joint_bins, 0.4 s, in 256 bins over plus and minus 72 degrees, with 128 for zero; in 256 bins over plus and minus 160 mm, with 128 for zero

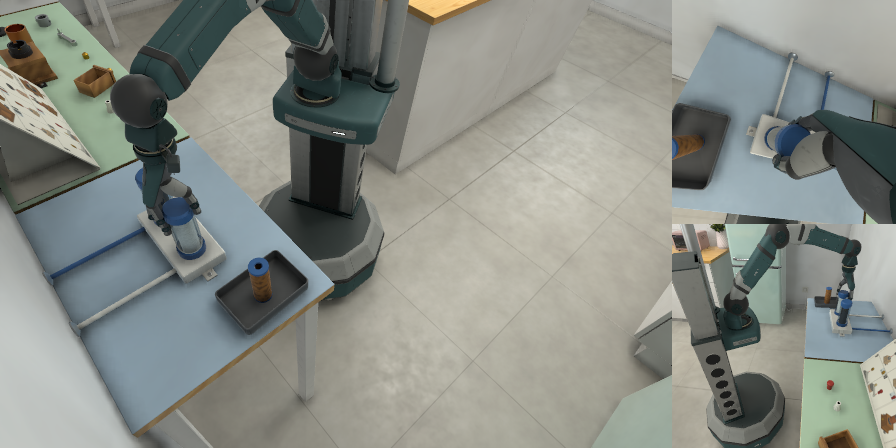R joints 8 31 76 72 47, 609 -41 951, -33 49 -81, 47 -65 -59, 59, tips 17 47 121, 23 121 117, 2 122 122. Torso joints 499. Base. Camera 1017 342 1566, -60 -15 -78, -32 95 6

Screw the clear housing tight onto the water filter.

126 126 131 127 204 118 126 128 128 128 128 128 128 128 128 128 128 128 128
